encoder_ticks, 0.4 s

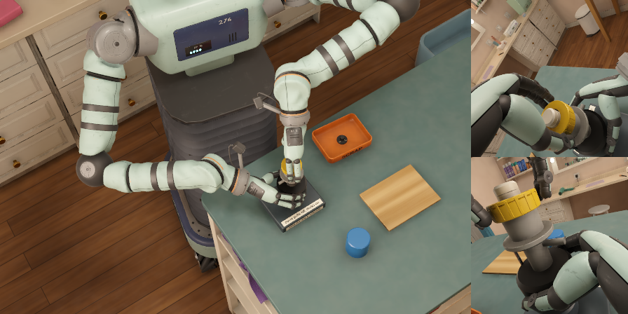R joints 47 37 -52 108 -147 34 -101, 471 61 95, -16 89 -42, 98 17 0, 63, tips 13 2 104, 17 77 105, 3 78 105. L joints 113 56 -93 120 89 -74 101, 475 56 190, 0 0 -100, -96 27 0, 52, tips 13 -7 105, 18 -72 105, 4 -71 106. Torso joints 242. Camera 1239 -251 1565, -52 12 -85, 34 94 -7
2588,2471,1458,3278,381,2430,897,63,13,2,104,17,77,105,3,78,105,3330,2690,994,3409,3060,1211,3201,52,13,-7,105,18,-72,105,4,-71,106,242

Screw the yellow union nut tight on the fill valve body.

2594,2474,1456,3273,391,2428,895,48,18,54,88,16,40,99,4,57,102,3504,2488,836,3281,3362,943,3825,53,13,-7,105,18,-72,105,4,-72,106,242
